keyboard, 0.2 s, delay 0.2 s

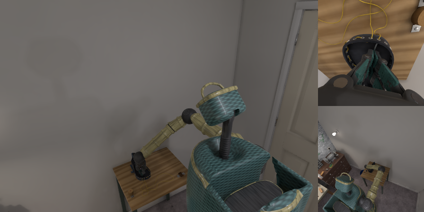R -204 1213 1218, -2 95 31, -100 0 -6, 1. Camera 1313, -2 45 89, 100 5 0

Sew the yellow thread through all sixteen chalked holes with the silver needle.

> a2 r12 w10 k7 l1 x1
